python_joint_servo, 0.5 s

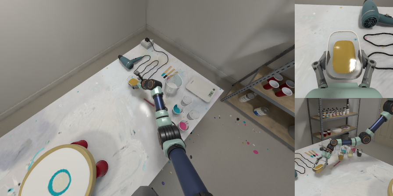R joints 34 32 58 40 -54 125, 615 -264 69, 78 11 -62, 14 -99 0, 80. Torso joints 427. Base. Head -44 67. Camera 242 -40 745, 28 -27 -92, -70 -72 0
arm.servo_j([0.588, 0.556, 1.020, 0.700, -0.948, 2.176])
arm.gripper.move(0.080)
torso.move(0.427)
base.move(0.000, 0.000, 0.000)
head.move(-0.769, 1.168)

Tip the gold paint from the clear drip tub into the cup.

arm.servo_j([0.673, 0.380, 1.606, 0.587, -1.285, 2.435])
arm.gripper.move(0.078)
head.move(-0.770, 1.167)
